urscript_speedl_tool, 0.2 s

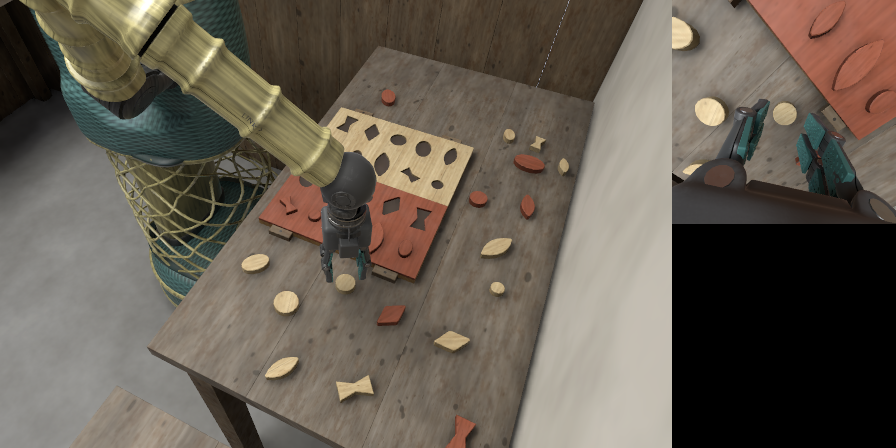R 18 778 523, 0 100 1, 100 0 10, 48. Base. Camera 852, 0 78 62, 100 0 0

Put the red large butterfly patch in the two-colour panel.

speedl(in_tool([-0.218, 0.110, -0.005, 0.02, 0.00, 0.35]), a=5)
rq_move(145)
set_base([0.000, 0.000, 0.00])
